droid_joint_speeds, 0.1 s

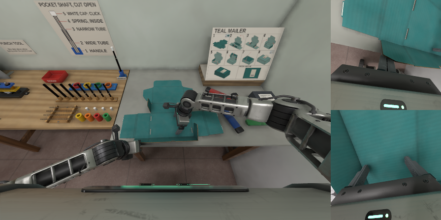R joints 56 28 -89 90 64 -67 -29, 402 -63 777, -1 17 -99, 100 5 -1, 100. L joints -1 48 -54 127 10 -62 72, 284 138 778, 40 -23 -89, 4 -96 27, 0. Torso joints 463. Base. Head 0 55. Camera 112 0 1325, 57 0 -82, 0 -100 0

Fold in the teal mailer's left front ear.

[-0.02, 0.02, 0.00, -0.01, 0.00, 0.02, -0.02, 0.09, 0.01, 0.01, 0.01, 0.04, 0.02, -0.03, 0.00, 0.95, 0.000, 0.000, 0.000, 0.00, 0.00, 0.00]
